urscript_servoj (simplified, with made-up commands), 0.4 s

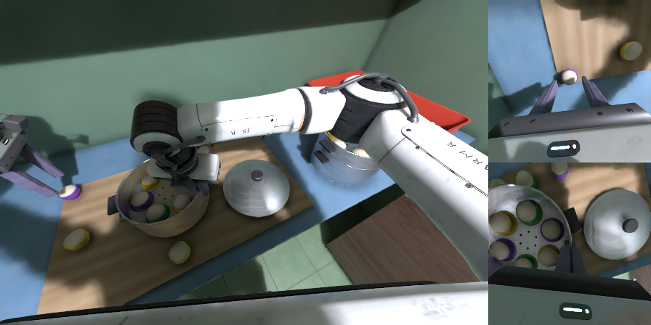R joints 90 -4 -91 95 -102 93 -74, 386 92 93, 21 -3 -98, -14 -99 0, 5. L joints 110 74 -117 80 97 -84 -66, 446 534 87, 0 0 -100, -94 -35 0, 62. Torso joints 385. Base. Head -4 50. Camera 147 -5 489, 64 -4 -77, -7 -100 0
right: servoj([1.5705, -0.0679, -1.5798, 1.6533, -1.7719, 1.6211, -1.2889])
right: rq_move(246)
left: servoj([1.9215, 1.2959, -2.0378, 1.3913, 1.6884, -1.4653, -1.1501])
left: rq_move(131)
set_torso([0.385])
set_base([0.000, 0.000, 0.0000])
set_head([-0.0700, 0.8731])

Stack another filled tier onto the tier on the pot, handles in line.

right: servoj([1.5905, -0.0623, -1.5579, 1.6588, -1.7510, 1.6373, -1.2945])
right: rq_move(254)
left: servoj([1.9227, 1.2976, -2.0376, 1.3942, 1.6872, -1.4661, -1.1488])
set_base([0.000, 0.000, 0.0005])
